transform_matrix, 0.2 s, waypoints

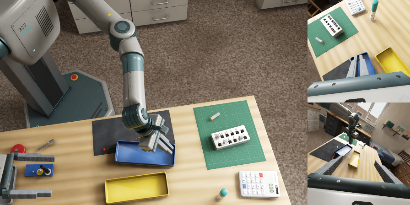R 501 -462 216, 81 49 -33, 58 -74 34, 128. L 793 -159 73, 45 9 -89, 19 -98 0, 8. Camera 963 -528 1221, -24 40 -88, 89 46 -4
right matrix: 0.075 0.583 0.809 0.501 0.468 -0.737 0.488 -0.462 0.881 0.342 -0.328 0.216; gripper: 0.128
left matrix: 0.876 0.186 0.446 0.793 0.164 -0.982 0.089 -0.159 0.454 -0.005 -0.891 0.073; gripper: 0.008

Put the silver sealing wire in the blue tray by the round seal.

right matrix: 0.074 0.583 0.809 0.501 0.468 -0.737 0.488 -0.462 0.880 0.343 -0.328 0.216
left matrix: 0.871 0.221 0.439 0.792 0.198 -0.975 0.098 -0.160 0.450 0.002 -0.893 0.061; gripper: 0.000
